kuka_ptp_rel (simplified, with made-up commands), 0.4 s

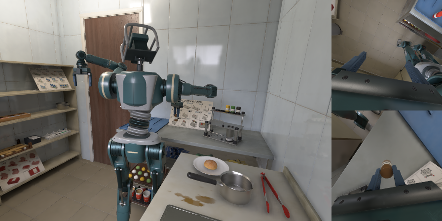R joints 82 56 -90 117 82 -86 -71, 401 -223 174, 1 0 -100, 74 67 1, 31. L joints 110 0 58 122 55 104 48, 154 472 425, 0 0 -100, 0 -100 0, 110. Torso joints 478. Base. Camera -991 -294 519, 97 12 -22, 13 -99 3

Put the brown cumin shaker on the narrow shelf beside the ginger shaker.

R: PTP_REL {A1 2.35, A2 12.02, A3 4.14, A4 -3.40, A5 4.87, A6 -3.50, A7 -3.09}
R: GRIP(1.0)
